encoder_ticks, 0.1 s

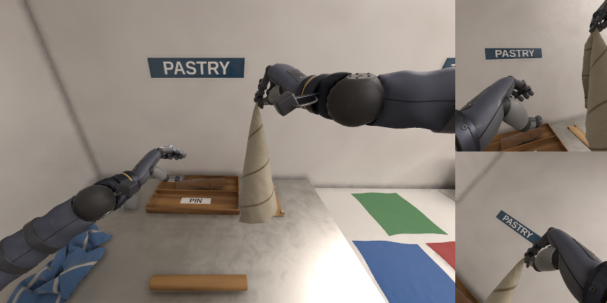R joints 147 42 -125 115 30 -33 102, 591 -80 1412, 72 33 -62, 56 25 79, 0, tips 15 40 125, 20 49 125, 8 48 126, -12 47 122, -27 49 110. L joints 44 57 -40 121 25 -28 77, 588 142 1215, 53 -67 -52, -73 -6 -68, 50, tips 15 -15 124, 21 -79 125, 4 -79 125, -13 -80 122, -28 -82 110. Torso joints 769. Base. Head 0 29. Camera 141 0 1507, 88 0 -48, 0 -100 0
3724,2528,623,3357,2392,1671,3206,0,15,40,125,20,49,125,8,48,126,-12,47,122,-27,49,110,2548,2695,1592,3428,2327,1725,2926,50,15,-15,124,21,-79,125,4,-79,125,-13,-80,122,-28,-82,110,769,0,0,2048,2049,2373

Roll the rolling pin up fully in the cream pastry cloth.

3725,2528,623,3357,2391,1671,3206,0,19,71,110,19,32,117,5,38,120,-12,48,122,-28,49,110,2479,2692,1635,3424,2322,1755,2982,50,15,-15,124,21,-79,125,4,-80,125,-13,-79,121,-28,-82,110,769,0,0,2048,2048,2373
